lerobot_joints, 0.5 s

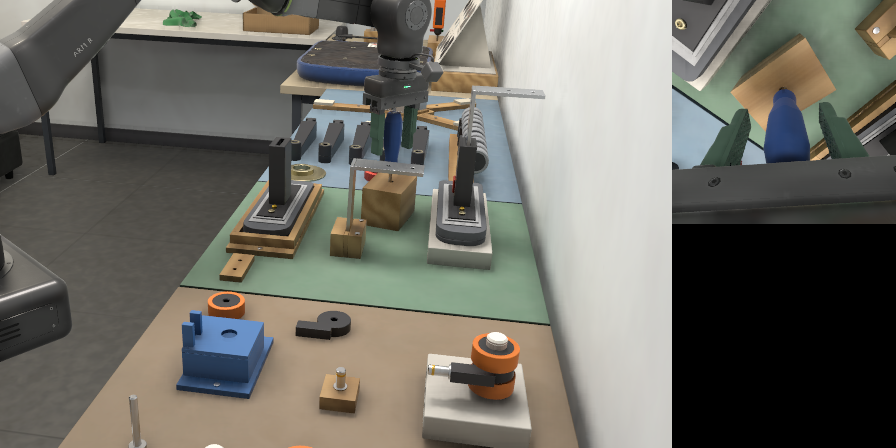R joints 10 63 36 0 81 87, 748 -189 899, 0 1 -100, -99 12 0, 62. Torso joints 414. Base. Camera -200 -957 1267, 67 63 -40, 70 -72 3
{"j1.pos": 10.2, "j2.pos": 63.4, "j3.pos": 35.9, "j4.pos": 0.4, "j5.pos": 80.9, "j6.pos": 86.5, "grip.pos": 56, "t1.pos": 413.9, "forward.pos": 0.0, "left.pos": 0.0, "turn_left.pos": 0.0}

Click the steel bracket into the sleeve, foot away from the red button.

{"j1.pos": 9.9, "j2.pos": 55.3, "j3.pos": 38.7, "j4.pos": -2.1, "j5.pos": 83.5, "j6.pos": 81.1, "grip.pos": 70, "t1.pos": 413.9, "forward.pos": -0.1, "left.pos": -0.1, "turn_left.pos": 0.0}
